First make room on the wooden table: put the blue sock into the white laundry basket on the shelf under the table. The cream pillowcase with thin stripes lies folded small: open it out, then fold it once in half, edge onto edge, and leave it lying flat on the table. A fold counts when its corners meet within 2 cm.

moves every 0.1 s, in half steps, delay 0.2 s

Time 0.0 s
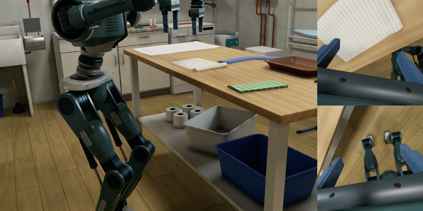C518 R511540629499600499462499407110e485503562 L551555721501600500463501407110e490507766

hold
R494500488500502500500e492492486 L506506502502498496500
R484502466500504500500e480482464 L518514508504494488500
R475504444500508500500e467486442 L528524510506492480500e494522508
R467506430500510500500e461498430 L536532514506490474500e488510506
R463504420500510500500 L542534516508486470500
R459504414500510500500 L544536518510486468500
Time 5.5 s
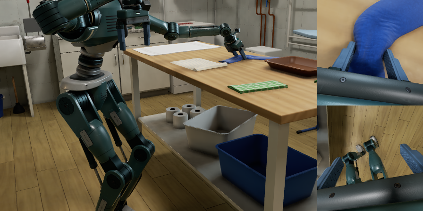C518 R476545555500600500433500425110e419514513 L619599757551581529548501412052e515553738

L500502502500500500490
L500502500500500500490
L500502500500500500490
L500500500500500500490
L500500500500500500490
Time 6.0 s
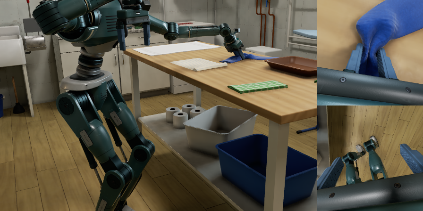C518 R476545555500600500433500425110e419514513 L619599757552581528548500412027e515553738

L500502500500500500490
L500500500500500500491
L500500500500500502494
L500500500500500500494
L498490498500500500494
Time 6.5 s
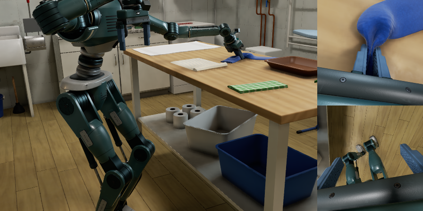C518 R476545555500600500433500425110e419514513 L619599757552581528548500412012e515553738

L492466498500500500494
L488450494500500500495
L482448494502502500495
L484454492500502500495
L488464494
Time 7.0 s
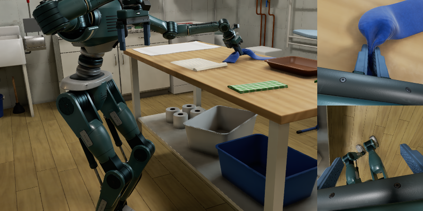C518 R476545555500600500433500425110e419514513 L617592756552581528548500412010e513552741

L492476496
hold
L498498500
hold
hold
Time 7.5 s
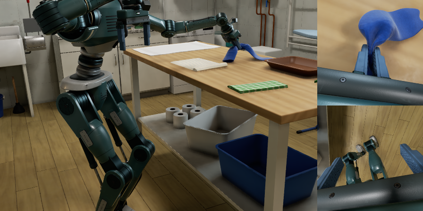C518 R476545555500600500433500425110e419514513 L614585755552581528548500412010e511550745

hold
R500496500 L500496500e502490504
R500482500e500480500 L500484500e502478502
R500466500e500464500 L500466500500500500500e502466498
R500458500e500456500 L500458500e502456498
R500458500e500456500 L500458500e502456500
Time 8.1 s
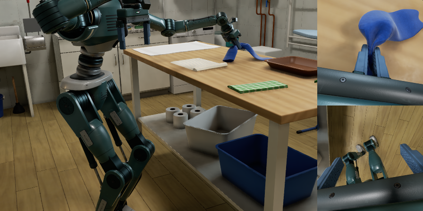C518 R476543555500600500433500425110e419512513 L614583755552581528548500412010e511548746

R500466500e500464500 L500466500e500464500
R500480500e500478500 L500480500e500478502
hold
hold
hold
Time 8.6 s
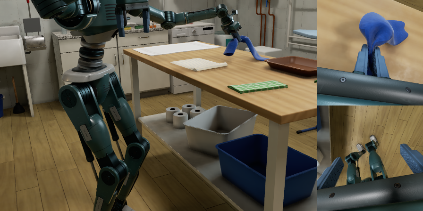C518 R476533555500600500433500425110e419502513 L614573755552581528548500412010e511538745

hold
hold
hold
L504490494500506496500
L510480486498514492500
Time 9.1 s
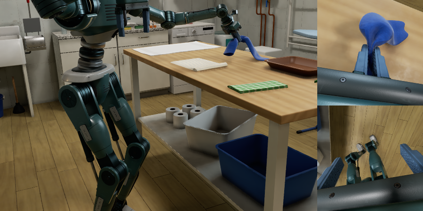C518 R476533555500600500433500425110e419502513 L614573755552581528548500412010e511538746

L512474478496520488500
L512470470496524486500
L510470466496528484500
L510472464496530484500
L506474460496532484500
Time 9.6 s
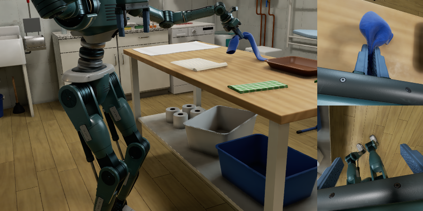C518 R476533555500600500433500425110e419502513 L617567750563576517533494406010e509537748

L504474458496532484500
L500476456498530484500
L498478454498530482500
L493480452498530482500
L491480450498530480500
